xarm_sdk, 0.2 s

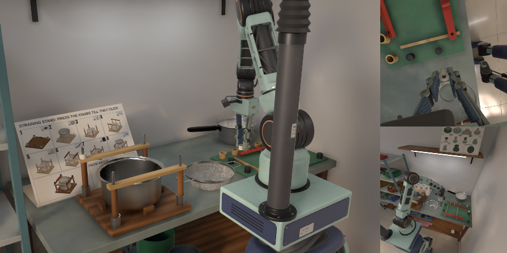R 425 -214 998, 1 0 -100, -100 -3 -1, 22. Base. Camera -656 798 1551, 77 -55 -32, -58 -82 1
arm.set_servo_cartesian([424.5, -214.3, 998.2, -179.6, -0.3, -88.4])
arm.set_gripper_position(133)
base.move(0.0, 0.0, 0.0)

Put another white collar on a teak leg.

arm.set_servo_cartesian([417.3, -159.7, 1013.2, -179.9, 0.1, -88.4])
arm.set_gripper_position(0)
base.move(0.0, -0.3, 0.0)
